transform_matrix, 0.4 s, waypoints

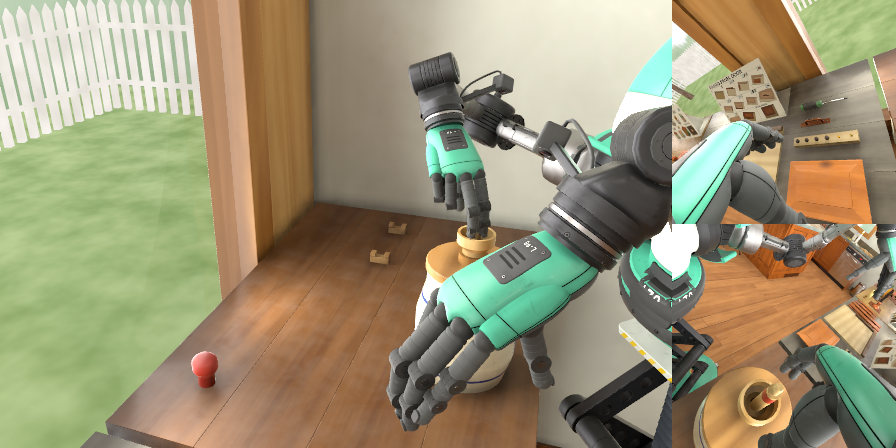R 371 -142 282, -13 0 -99, 9 100 -1, 76, tips 15 1 124, 24 92 126, 6 92 126, -10 41 60, -21 40 54. L 539 280 338, 0 0 -100, -100 0 0, 96, tips 15 12 123, 21 -106 124, 4 -106 125, -13 -107 122, -28 -104 102. Base. Camera 710 626 652, -16 -89 -42, -98 18 -1
right matrix: -0.987 0.093 -0.130 0.371 0.094 0.996 0.000 -0.142 0.130 -0.012 -0.991 0.282; gripper: 0.076; thumb: 0.015 0.001 0.124; index: 0.024 0.092 0.126; middle: 0.006 0.092 0.126; ring: -0.010 0.041 0.060; little: -0.021 0.040 0.054
left matrix: 0.001 -1.000 0.000 0.539 -1.000 -0.001 0.000 0.280 0.000 0.000 -1.000 0.338; gripper: 0.096; thumb: 0.015 0.012 0.123; index: 0.021 -0.106 0.124; middle: 0.004 -0.106 0.125; ring: -0.013 -0.107 0.122; little: -0.028 -0.104 0.102
base: 0.000 0.000 0.000

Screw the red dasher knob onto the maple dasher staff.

right matrix: -0.954 0.280 -0.109 0.458 0.281 0.960 0.011 -0.150 0.107 -0.020 -0.994 0.280; gripper: 0.079; index: 0.024 0.093 0.125; middle: 0.006 0.093 0.125; ring: -0.010 0.041 0.064; little: -0.021 0.040 0.058
left matrix: 0.001 -1.000 -0.001 0.539 -1.000 -0.001 -0.001 0.280 0.001 0.001 -1.000 0.337
